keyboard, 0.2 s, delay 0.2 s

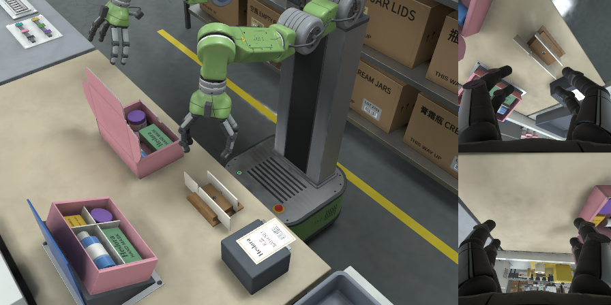R -381 807 1274, -37 91 -20, 61 7 -79, 126, tips 19 -70 146, 18 71 147, -18 71 146, -18 -71 147. L -57 791 820, -11 97 -22, 98 8 -16, 80, tips 18 52 147, 18 -44 147, -18 -44 147, -18 44 147. Base. Camera 977, 0 70 71, 100 0 0

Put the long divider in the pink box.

L> a2 f15 s9 i4 q11 x31 thumb 0 -5 0 index 0 7 0 middle 0 7 0 ring 0 -7 0
